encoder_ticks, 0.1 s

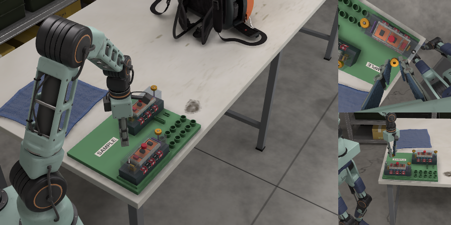R joints -5 17 30 124 -13 42 -114, 356 199 1015, 1 0 -100, -37 -93 0, 23. Torso joints 423. Base. Camera -101 -791 2066, 40 64 -66, 84 -54 0
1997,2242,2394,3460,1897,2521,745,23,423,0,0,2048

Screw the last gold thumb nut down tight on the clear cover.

2075,2204,2417,3519,1914,2496,582,13,423,0,0,2048
